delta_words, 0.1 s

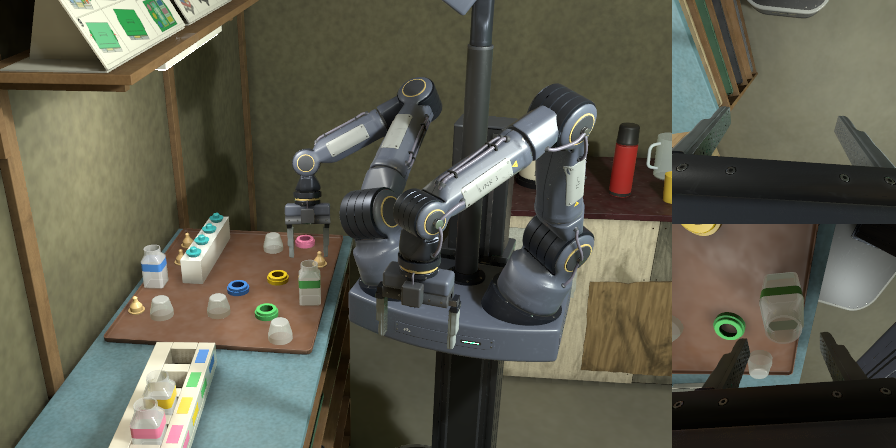R -79 845 1692, 1 96 -29, 100 0 2, 74. L 128 709 1102, 0 100 0, 93 0 -37, 110. Base. Camera 988, -1 41 91, 100 1 0

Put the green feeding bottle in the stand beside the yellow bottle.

R down 16 L right 0 B500500500
